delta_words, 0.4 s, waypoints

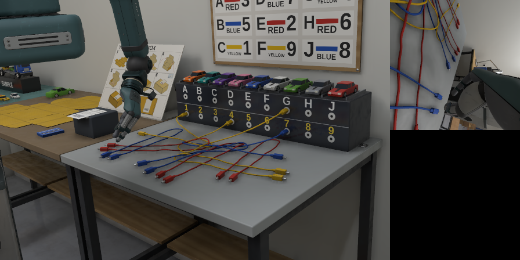R -245 343 1159, -57 80 -19, 38 4 -93, 12, tips 15 28 125, 15 66 125, 6 44 74. Base. Camera 407, -2 28 96, 100 7 0

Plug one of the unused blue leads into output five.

R left 8 down 13 near 15 tipnear 3 ccw 1 tipleft 2t500500500i499500500m500500500 B500500500
